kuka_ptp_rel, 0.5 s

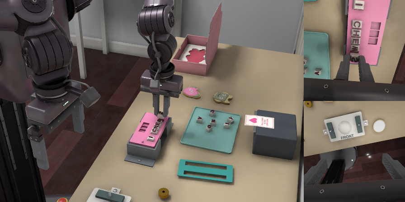R joints -11 132 35 128 -74 43 152, 363 -255 251, 0 0 -100, 0 -100 0, 110. L joints 123 35 -128 122 -61 14 -92, 401 145 78, 0 0 -100, -99 -12 0, 17. Torso joints 707. Base. Camera 796 -746 795, -35 74 -57, 90 43 0

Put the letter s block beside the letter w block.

R: PTP_REL {A1 0.06, A2 -0.04, A3 0.00, A4 0.06, A5 -0.02, A6 0.00, A7 0.02}
L: PTP_REL {A1 -3.77, A2 0.74, A3 1.42, A4 -0.82, A5 -1.08, A6 -2.77, A7 -0.98}
L: GRIP(0.0)
